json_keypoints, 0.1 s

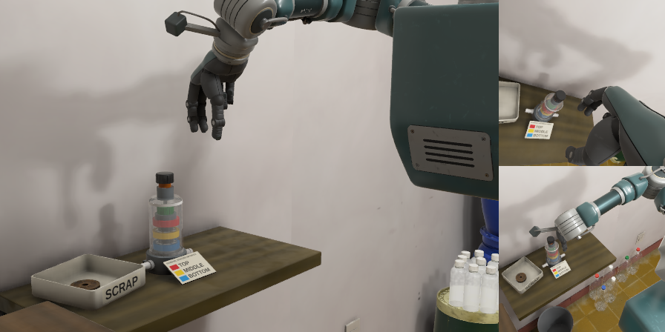R 482 87 271, 4 -1 -100, 94 -33 4, 60, tips 14 9 124, 24 84 125, 6 84 126, -10 41 66, -21 39 59. Base. Camera -334 798 412, 70 -69 -19, -70 -71 0
{"arm": {"points": [476.9, 87.5, 391.2, 444.0, 99.6, 269.7, 519.4, 73.4, 273.0], "thumb": [14.4, 9.1, 124.0], "index": [23.8, 84.0, 125.2], "middle": [5.9, 83.9, 125.5], "ring": [-9.7, 40.6, 65.7], "little": [-21.0, 39.0, 59.4]}, "base": [0.0, 0.0, 0.000]}

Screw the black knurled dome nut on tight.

{"done": true}
